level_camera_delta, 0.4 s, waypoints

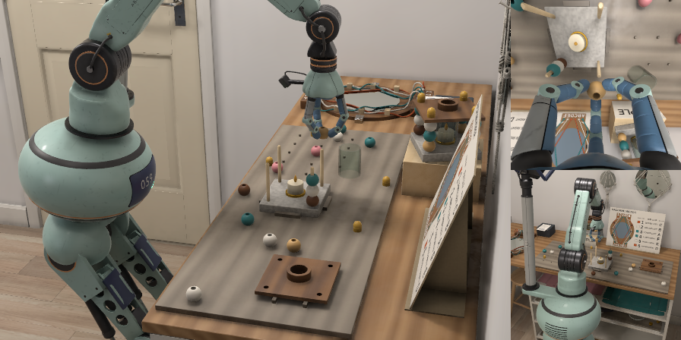R 134 681 1686, -1 100 -1, 72 1 69, 23, tips 0 -19 145, 17 9 145, -17 10 145. Base. Camera 1640, -1 42 91, 100 3 0

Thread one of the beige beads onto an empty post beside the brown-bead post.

R500500505501501500485t500510496i486491492m514494493 B499500500
